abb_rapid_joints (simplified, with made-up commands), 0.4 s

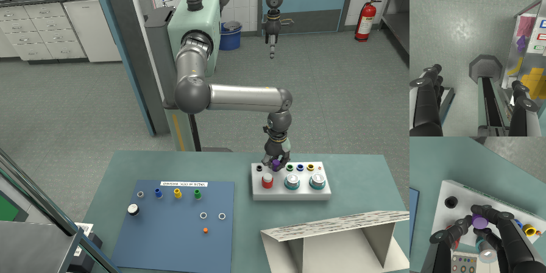R joints -24 105 7 117 -69 5 90, 387 -473 88, 1 1 -100, 86 52 1, 22, tips 0 -17 144, 23 -3 142, 0 23 147, -23 -3 142. L joints 129 39 -110 135 -73 26 -86, 380 154 236, 0 0 -100, 0 -100 0, 126, tips 0 76 145, 23 -74 147, 0 -74 147, -23 -74 147. Torso joints 770. Base. Camera 313 -1157 945, -19 68 -71, 98 14 -12
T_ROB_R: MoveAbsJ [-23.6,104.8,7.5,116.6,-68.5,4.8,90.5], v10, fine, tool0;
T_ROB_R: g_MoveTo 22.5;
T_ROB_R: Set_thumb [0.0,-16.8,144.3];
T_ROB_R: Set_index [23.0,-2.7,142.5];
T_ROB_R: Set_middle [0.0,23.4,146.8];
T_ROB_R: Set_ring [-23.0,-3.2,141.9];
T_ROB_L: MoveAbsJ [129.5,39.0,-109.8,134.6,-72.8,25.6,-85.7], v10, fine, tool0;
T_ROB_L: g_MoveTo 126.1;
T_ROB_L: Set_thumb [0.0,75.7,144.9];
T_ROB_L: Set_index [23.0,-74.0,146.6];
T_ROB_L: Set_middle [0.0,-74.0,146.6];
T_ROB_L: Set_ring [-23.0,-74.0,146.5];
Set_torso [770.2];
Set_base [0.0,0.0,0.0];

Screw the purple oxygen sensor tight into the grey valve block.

T_ROB_R: MoveAbsJ [-25.5,102.6,11.5,116.3,-71.0,3.6,139.7], v40, fine, tool0;
T_ROB_R: g_MoveTo 7.9;
T_ROB_R: Set_thumb [0.0,1.7,136.3];
T_ROB_R: Set_index [23.0,-3.3,142.3];
T_ROB_R: Set_middle [0.0,7.2,141.5];
T_ROB_R: Set_ring [-23.0,-3.3,141.9];
T_ROB_L: MoveAbsJ [129.4,38.8,-109.9,134.4,-72.8,25.6,-85.8], v10, fine, tool0;
Set_base [0.3,-0.1,0.0];
